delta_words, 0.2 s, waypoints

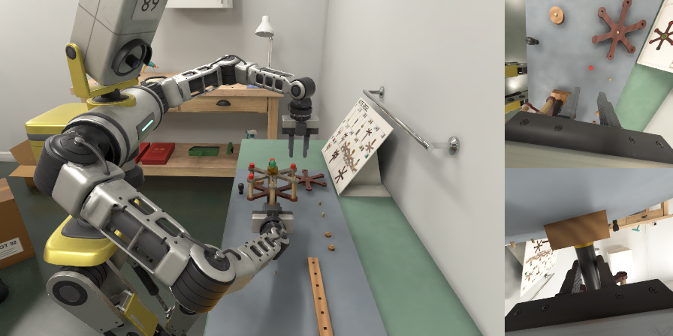R 58 542 831, 3 14 99, -100 0 3, 29. L 147 425 968, 0 100 0, 100 0 -3, 33. Base. Camera 1386, 0 44 90, 100 0 0

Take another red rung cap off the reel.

R near 1 tipaway 0 close 29 L left 21 up 35 near 76 ccw 1 B500500500
